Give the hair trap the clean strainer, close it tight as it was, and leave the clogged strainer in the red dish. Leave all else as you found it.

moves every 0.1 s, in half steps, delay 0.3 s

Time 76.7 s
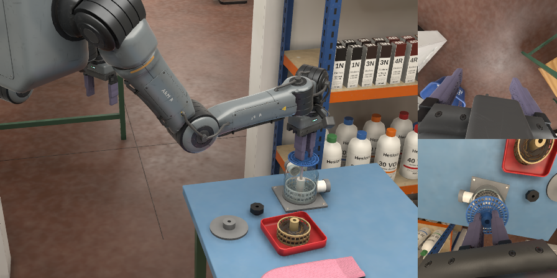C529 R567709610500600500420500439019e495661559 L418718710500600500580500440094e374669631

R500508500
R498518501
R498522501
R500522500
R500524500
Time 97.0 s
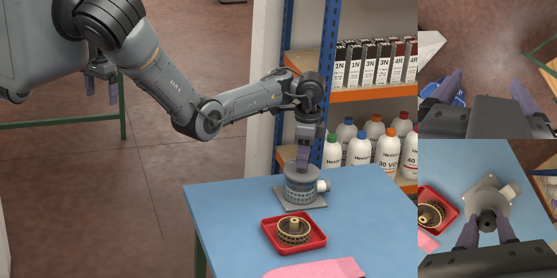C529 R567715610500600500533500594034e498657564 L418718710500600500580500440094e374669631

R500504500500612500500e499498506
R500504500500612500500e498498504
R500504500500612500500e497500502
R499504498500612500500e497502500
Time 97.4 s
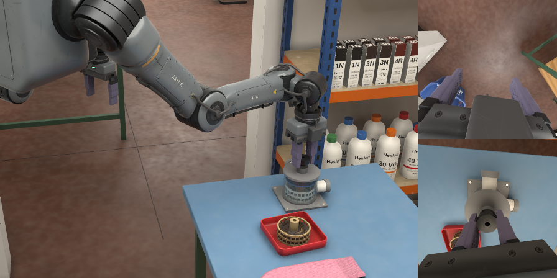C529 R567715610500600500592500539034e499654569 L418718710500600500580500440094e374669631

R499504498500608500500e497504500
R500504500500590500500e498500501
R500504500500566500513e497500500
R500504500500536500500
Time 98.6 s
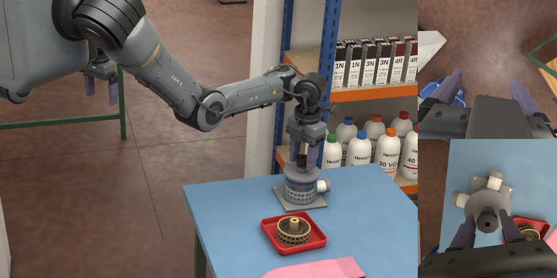C529 R567715610500600500567500426047e499654569 L418718710500600500580500440094e374669631

R500500500500402500500
R500500500500392500500
R499500498500390500500
R500500500503390500500
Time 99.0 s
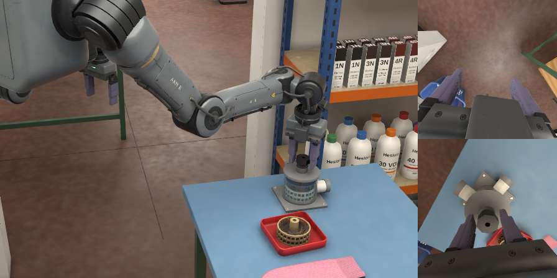C529 R567715611500600500593500462047e498656566 L418718710500600500580500440094e374669631

R500500500503390500500
R500502500500392500500
R500500500500392500500
R502500499500390500500
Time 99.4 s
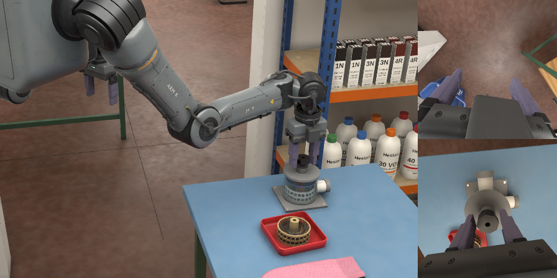C529 R567715610500600500585500553047e495660560 L418718710500600500580500440094e374669631

R500500500500390500500
R500500500500390500500
R500500500501392502500
R500500500501392502500
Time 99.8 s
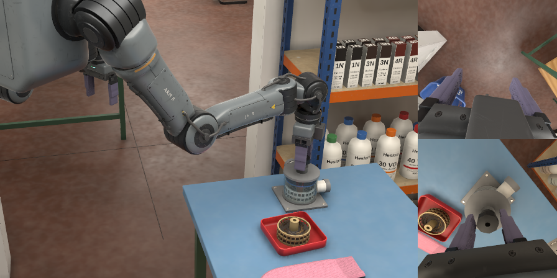C529 R567715610500600500517500599047e494662557 L418718710500600500580500440094e374669631

R498500501500390500500
R498502501500390500500
R500500500500392500500
R502500499500392500500
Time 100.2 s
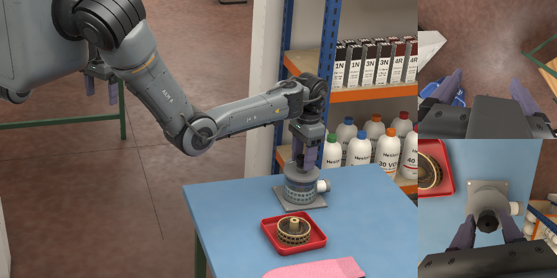C529 R567715610500600500448500585047e494662557 L418718710500600500580500440094e374669631

R500500500500390500500
R501500502500390500500
R501500502500392500500
R502500499500392500500
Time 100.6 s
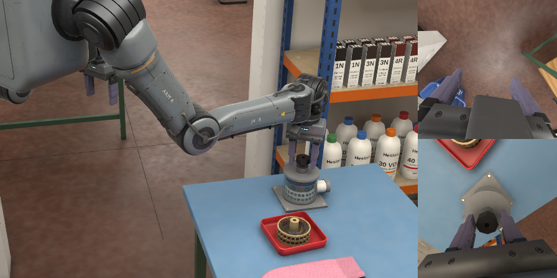C529 R567715610500600500400500508047e496661557 L418718710500600500580500440094e374669631

R500498500500390500500
R500500500498390501500e536476505
R500500500498392501500
R500498500501392502500e532478499
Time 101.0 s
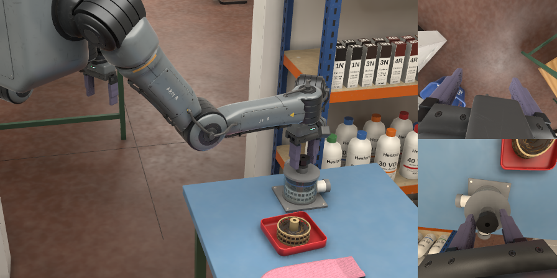C529 R567715610501600500421500439047e499659558 L418718710500600500580500440094e374669631

R499500498501390502500e514488499
R500502500500390500500e503498500
R500500500500394500500e498502501
R500498500500412500500e498500501
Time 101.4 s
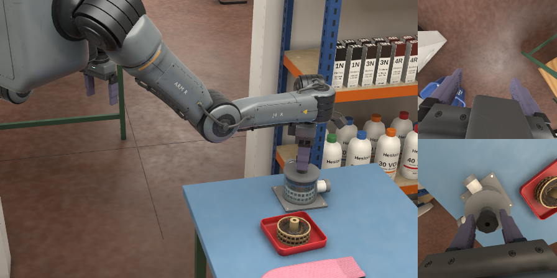C529 R567715610500600500492500400047e507654558 L419718710500600500580500440094e374669631

R500500500500436500500
R500500500500466500500e503498500
hold
hold
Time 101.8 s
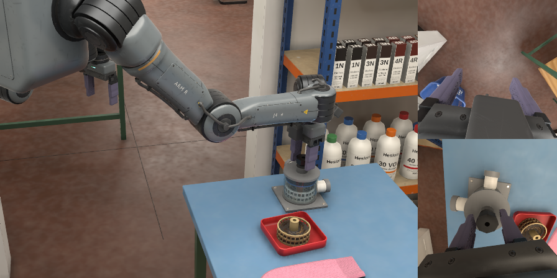C529 R567715610500600500559500420047e507654558 L418718710500600500580500440094e374669631

R500500500500500500460
R500500500500500500460
R500500500500500500460
hold
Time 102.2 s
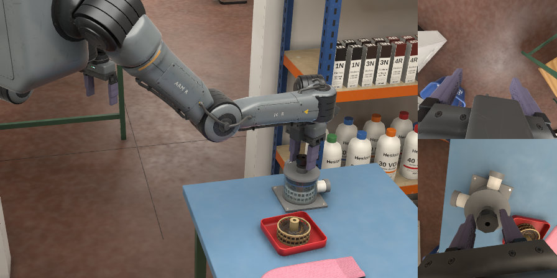C529 R567715610500600500567500426047e507653558 L418718710500600500580500440094e374669631

R500500500500500500460
R500500500500500500490
R500500500500500500490
R500500500500500500490
hold
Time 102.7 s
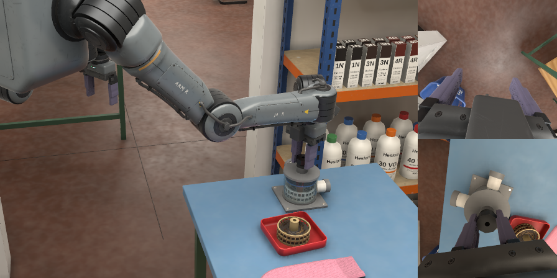C529 R567715610500600500567500426034e507653558 L418718710500600500580500440094e374669631

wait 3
R501500502500524500500
R501500502500552500500
R501500502500580500500
R501500502500600500500
R500500500500608500500
R500500500500610500500
